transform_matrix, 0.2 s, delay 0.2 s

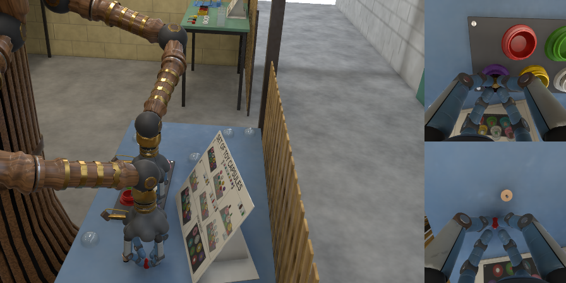R 500 -482 37, 0 0 -100, 71 70 0, 22, tips 0 -21 179, 20 0 179, 0 21 179, -21 0 179. L 474 -229 53, 0 0 -100, -71 71 0, 17, tips 0 18 179, 18 0 178, -1 -18 179, -18 0 178. Base. Camera 668 -1421 950, 0 87 -49, 100 2 5
right matrix: -0.704 0.710 -0.003 0.500 0.710 0.704 0.000 -0.482 0.002 -0.002 -1.000 0.037; gripper: 0.022; thumb: 0.000 -0.021 0.179; index: 0.020 0.000 0.179; middle: 0.000 0.021 0.179; ring: -0.021 0.000 0.179
left matrix: -0.709 -0.705 0.001 0.474 -0.705 0.709 -0.001 -0.229 0.000 -0.001 -1.000 0.053; gripper: 0.017; thumb: 0.000 0.018 0.179; index: 0.018 0.000 0.178; middle: -0.001 -0.018 0.179; ring: -0.018 0.000 0.178
base: 0.000 0.000 0.000

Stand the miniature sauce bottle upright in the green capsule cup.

right matrix: -0.704 0.710 -0.001 0.500 0.710 0.704 -0.002 -0.483 -0.001 -0.002 -1.000 0.033; gripper: 0.008; thumb: 0.000 -0.013 0.179; index: 0.012 0.000 0.179; middle: 0.000 0.014 0.179; ring: -0.013 0.000 0.179
left matrix: -0.709 -0.706 0.000 0.482 -0.706 0.709 -0.001 -0.199 0.000 -0.001 -1.000 0.082; gripper: 0.024; thumb: 0.000 0.023 0.179; index: 0.022 0.000 0.178; middle: 0.001 -0.022 0.179; ring: -0.023 0.000 0.179
